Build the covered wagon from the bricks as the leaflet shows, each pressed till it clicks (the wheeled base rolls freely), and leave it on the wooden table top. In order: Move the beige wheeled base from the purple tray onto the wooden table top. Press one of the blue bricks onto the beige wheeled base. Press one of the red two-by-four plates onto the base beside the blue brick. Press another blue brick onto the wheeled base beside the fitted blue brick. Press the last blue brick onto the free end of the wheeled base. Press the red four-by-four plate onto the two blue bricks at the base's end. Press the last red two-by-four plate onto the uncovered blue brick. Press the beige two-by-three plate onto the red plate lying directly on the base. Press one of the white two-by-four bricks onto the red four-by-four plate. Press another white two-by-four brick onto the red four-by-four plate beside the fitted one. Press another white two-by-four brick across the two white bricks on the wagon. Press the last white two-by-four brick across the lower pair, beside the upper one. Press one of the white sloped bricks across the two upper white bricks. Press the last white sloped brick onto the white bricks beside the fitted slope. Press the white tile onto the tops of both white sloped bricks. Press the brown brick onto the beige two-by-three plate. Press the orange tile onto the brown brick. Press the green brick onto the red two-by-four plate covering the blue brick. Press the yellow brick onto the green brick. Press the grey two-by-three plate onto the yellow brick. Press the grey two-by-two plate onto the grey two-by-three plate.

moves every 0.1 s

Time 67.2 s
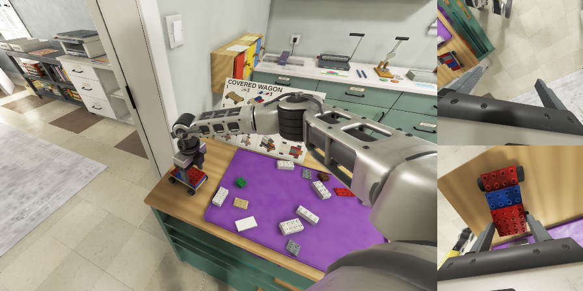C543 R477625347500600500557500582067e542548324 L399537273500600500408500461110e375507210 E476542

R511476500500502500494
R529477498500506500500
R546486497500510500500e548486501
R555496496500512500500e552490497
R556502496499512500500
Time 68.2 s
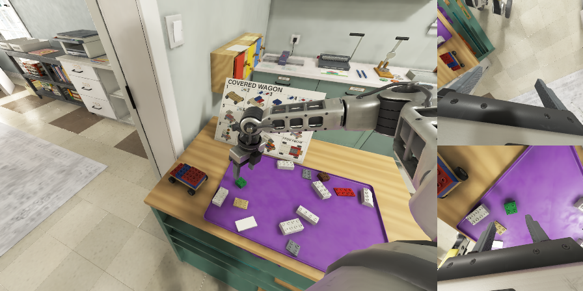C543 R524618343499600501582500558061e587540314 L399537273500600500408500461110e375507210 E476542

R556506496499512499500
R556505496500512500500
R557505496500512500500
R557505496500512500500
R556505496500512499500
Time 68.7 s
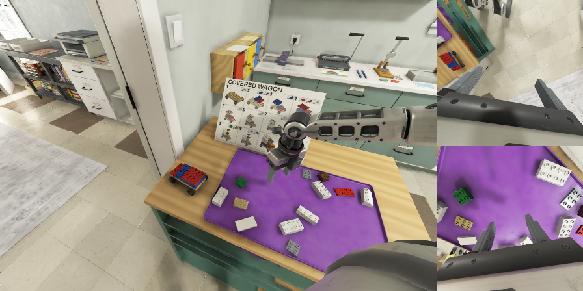C543 R552621341499600501592500540061e606537298 L399537273500600500408500461110e375507210 E476542

R556505496499512499500
R556505497499512500500
R557505497500512500500
R557505497500512500500
R557505496500512500500
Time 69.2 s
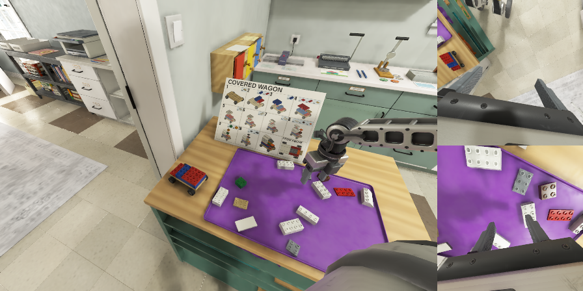C543 R585624338499600500599501516061e615533283 L399537273500600500408500461110e375507210 E476542

R556505496500512499500
R555506496500512499500
R552507496500511500500e504500489 Le500500500
R542510497500510500500
R528511499500508500500
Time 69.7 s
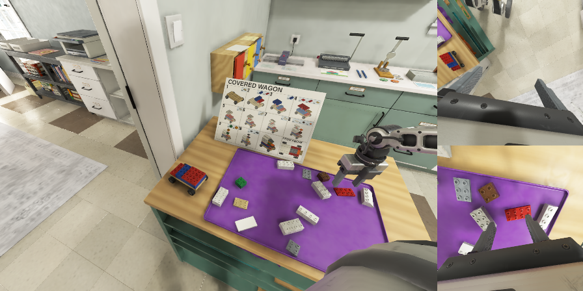C543 R613627336499600500600501495061e618531277 L399537273500600500408500461110e375507210 E476542

R514508499500504499500
hold
hold
hold
hold
hold
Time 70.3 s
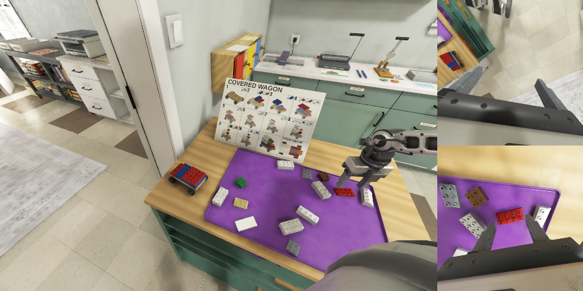C543 R616629335500600500600500492061e618532277 L399537273500600500408500461110e375507210 E476542

hold
R499500500
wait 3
R500508499500499500500
R500516499500498500500
R500517500
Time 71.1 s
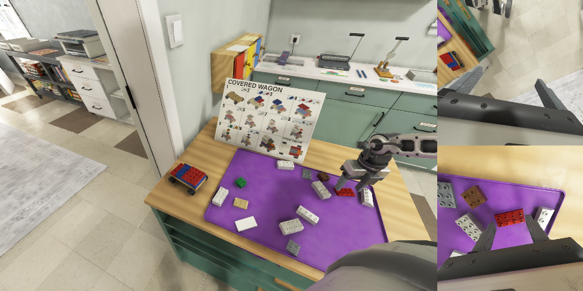C543 R616634335500600500600500493061e617532279 L399537273500600500408500461110e375507210 E476542

R500514501
R500509500
R500504500
R500501500
hold
R500501500500500500460
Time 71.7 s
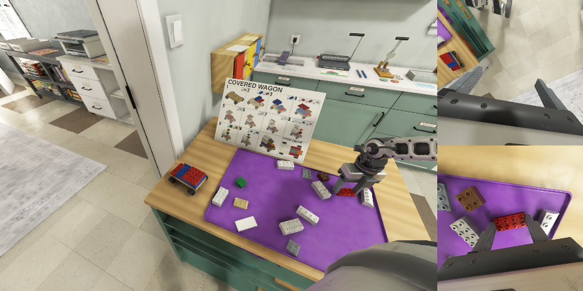C543 R616637335500600500600500493061e616534282 L399537273500600500408500461110e375507210 E476542

R500501500500500500460
R500501500500500500460
R500501500500500500490
R500499500500500500490
R500487500500500500490
R496473500500499500500
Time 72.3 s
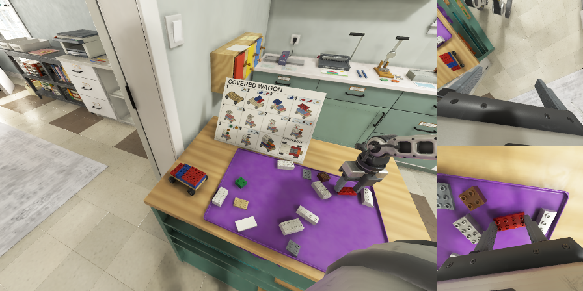C543 R616635335500600500600500493056e616533280 L399537273500600500408500461110e375507210 E476542

R482467501500496500500
R466469503500494500500
R454479505499491500500
R448489504499490500500
R445495503500490500500
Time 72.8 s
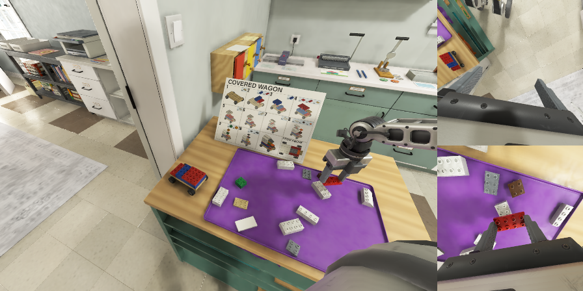C543 R595621337500600500600500508056e617531278 L399537273500600500408500461110e375507210 E476542

R445497502500490500500
R445498502500489501500
R444498502500489501500
R444498501500490500500
R445498501500490500500e482505530
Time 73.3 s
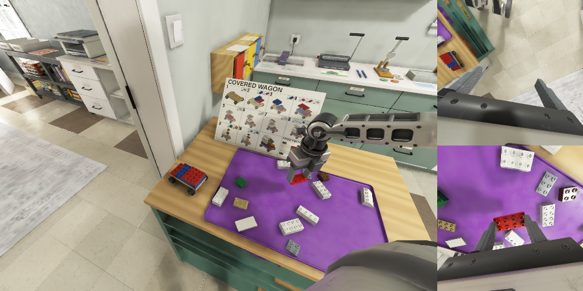C543 R568620339500600500597500525056e611535290 L399537273500600500408500461110e375507210 E476542

R445498501500490501500e477506531
R445497502500490500500e474505532
R445498501499489500500e470508532
R445497502500489500500e467507531
R445497503500490501500
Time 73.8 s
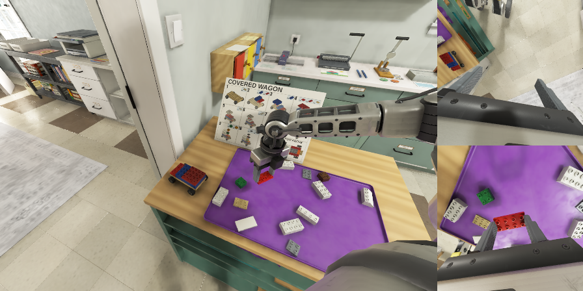C543 R535619340500600500589500545056e597538307 L399537273500600500408500461110e375507210 E476542

R445497504500490501500
R445498504500490501500
R445498504500490500500
R445497506501489500500
R445497508501489500500
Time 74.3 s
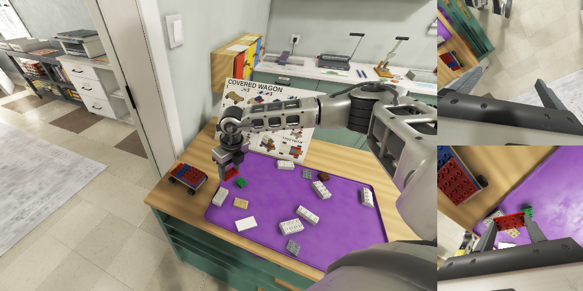C543 R506617343500600500579500562056e574542321 L399537273500600500408500461110e375507210 E476542

R446497509500490500500
R446497511500490501500e447500510
R447497513500490501500
R448498514501490500500
R453501514501489500500
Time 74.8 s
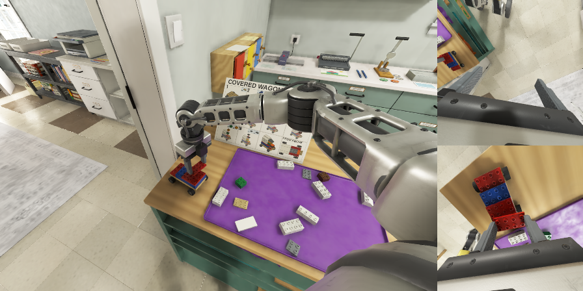C543 R480616349500600499567500574056e545543325 L399537273500600500408500461110e375507210 E476542

R459504514501490500500
R469509512500492501500
R479512508500494501500
R490513505501496500500
R497510503
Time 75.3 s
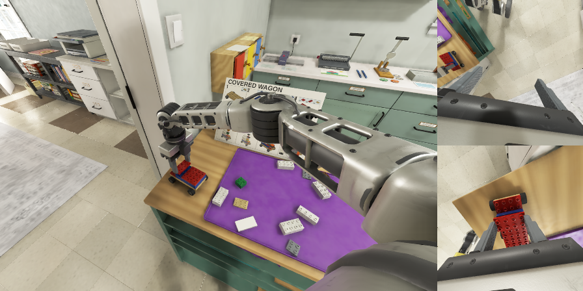C543 R465621355500600500556500583056e526547321 L399537273500600500408500461110e375507210 E476542

hold
hold
R500500500
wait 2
R501502499500500501500
R503504498
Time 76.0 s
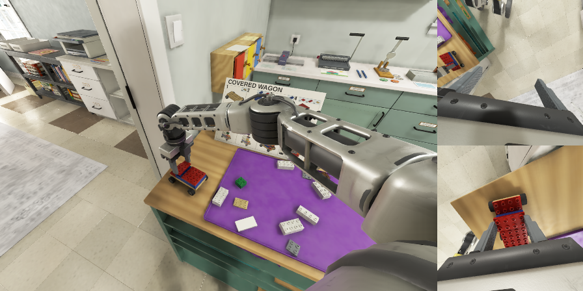C543 R465622355500600500556500583056e526548321 L399537273500600500408500461110e375507210 E476542

hold
R501502500
R501502499
hold
R501502500
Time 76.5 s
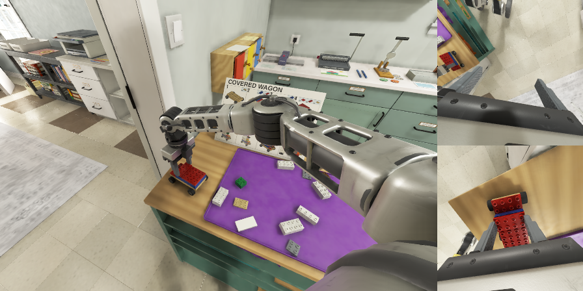C543 R466624354499600500556500583056e528549322 L399537273500600500408500461110e375507210 E476542

R500503500
R501506499
R502510498
R503515496499500499500
R503519496498500498500
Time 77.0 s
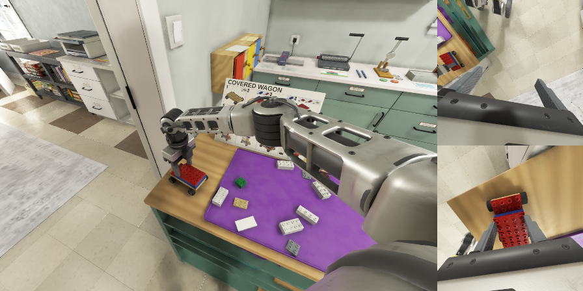C543 R466625355499600501556500583056e528550322 L399537273500600500408500461110e374507210 E476542

R503519496
R504521495 L499501502
hold
R503522495
hold
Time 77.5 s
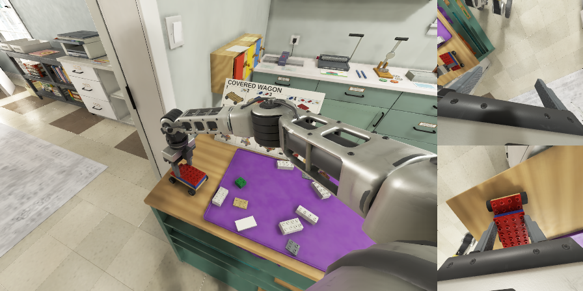C542 R466625355499600501556500583056e527550322 L399537273500600500408500461110e374507211 E476542

hold
hold
R502511497499500499500
R500503500500500500511
R499501501
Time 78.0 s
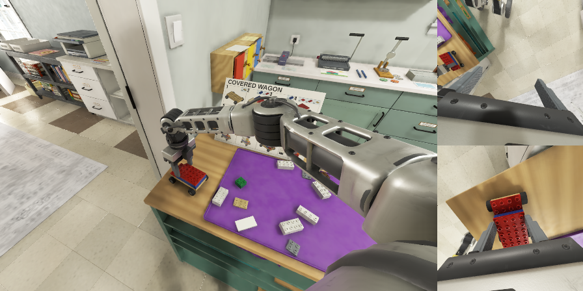C543 R467625354500600501556500583067e528549321 L399537273500600500408500461110e375507210 E476542

R499499500
hold
R500497499
R503488498
R509478496500499500462
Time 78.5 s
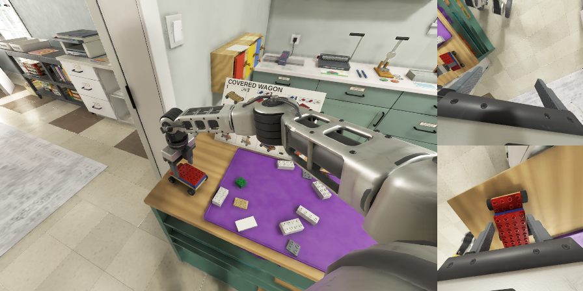C543 R467624354499600501556500583067e529548322 L399537273500600500408500461110e375507210 E476542

R524480489500497500500
R538490481499495500500
R546500477499495500500
R547506475499494500500
R547510475499494499500
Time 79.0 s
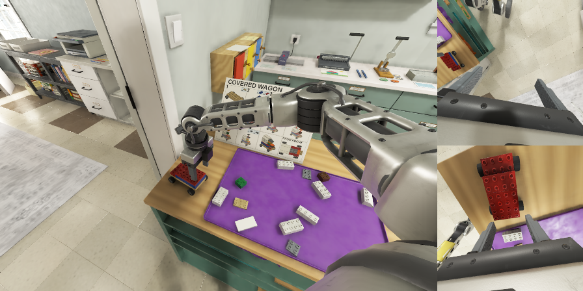C543 R483618345499600501550500586061e553544325 L399537273500600500408500461110e375507210 E476542

R547511475499494499500
R546511475500494499500
R546511475500494500500
R545512476499494500500
R542513478499494499500
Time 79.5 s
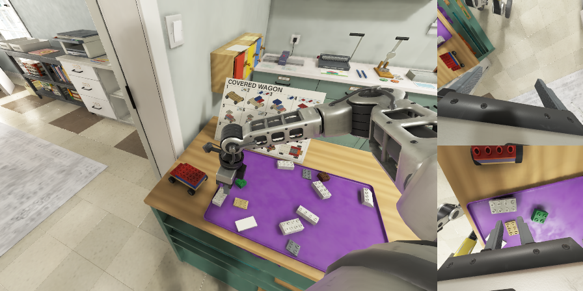C543 R508624332499600501540500592029e577544319 L399537273500600500408500461110e375507210 E476542

R532514483499495499500
R522513489500496500500
R511509494
hold
hold
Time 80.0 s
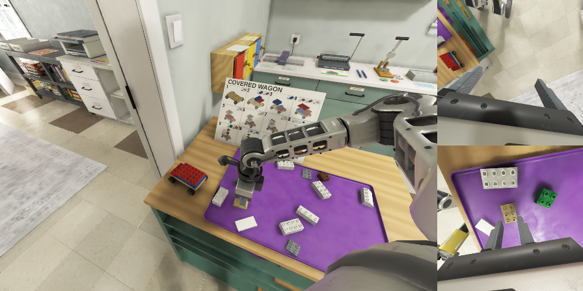C543 R520629325500600500534500594029e585545314 L399537273500600500408500461110e375507210 E476542

hold
R500508500e496501502
R500515500e493503503
R500517501
R500515500
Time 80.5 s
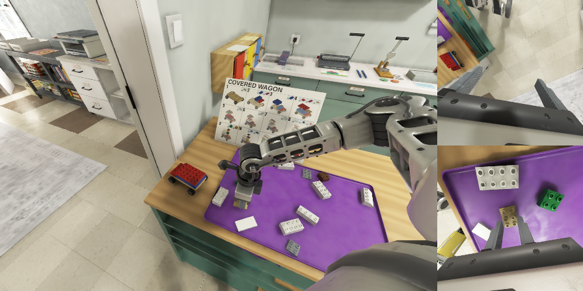C543 R520635325500600500534500594029e584546315 L399537273500600500408500461110e375507210 E476542

R501510500
R500504500
hold
R500500500500500500471
hold
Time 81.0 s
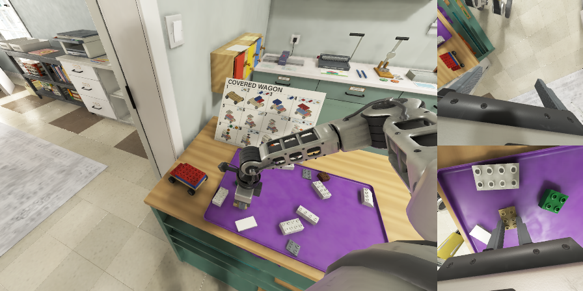C543 R520637325500600500534500594024e583547315 L399537273500600500408500461110e375507210 E476542

R500501500
hold
R500498500
R500487500
R497474502
R486467508500502500500
R474467514499503499500
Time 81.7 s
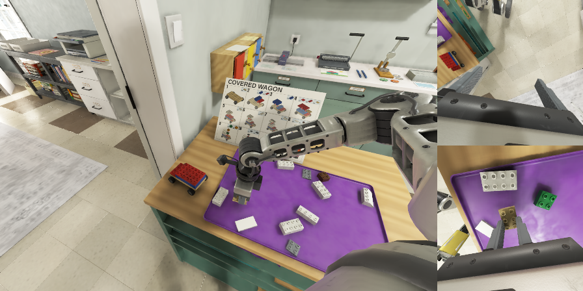C543 R518628326500600500535500594024e583544316 L399537273500600500408500461110e375507210 E476542

R463473520499504499500
R456482524500505500500
R454488525500506500500
R454491525500505500500
R454491525501505501500
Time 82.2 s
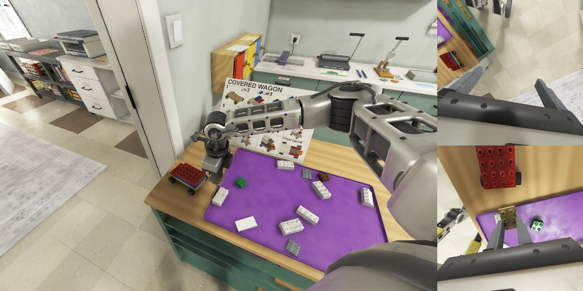C543 R496618339501600499543501590024e563543324 L399537273500600500408500461110e375507210 E476542

R453491525501505501500e452497506
R453491526501505500500
R453492526501505500500
R454495525501506500500
R456499525500506500500
